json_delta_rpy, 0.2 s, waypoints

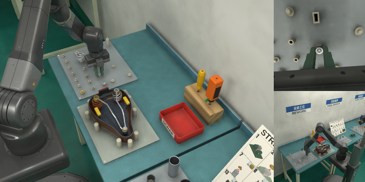R 457 316 25, 0 0 -100, 100 0 0, 16. Base. Camera 145 -737 1002, 31 63 -72, 89 -45 -1

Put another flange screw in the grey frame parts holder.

{"arm": {"position": {"x": -0.1, "y": 0.0, "z": -2.9}, "rotation": {"roll": 0.1, "pitch": -0.1, "yaw": 0.0}, "grip": 0.09}, "base": {"forward": -0.1, "left": -0.2, "turn_left": 0.0}}
